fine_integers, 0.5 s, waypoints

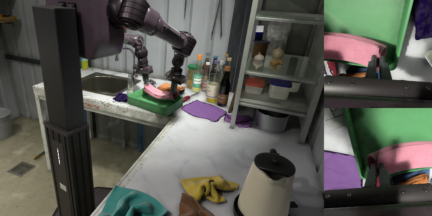R 598 -108 115, 11 15 -98, -2 99 15, 6. L 599 106 115, 11 -15 -98, 2 99 -15, 6. Camera -683 -862 676, 76 50 -42, 56 -83 5
59838,-10758,11479,-109,30248,2329,565,59943,10582,11508,170,30226,-2307,603

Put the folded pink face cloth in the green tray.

60540,-10817,6845,-175,29775,2050,699,60623,10569,6840,231,29773,-2159,741
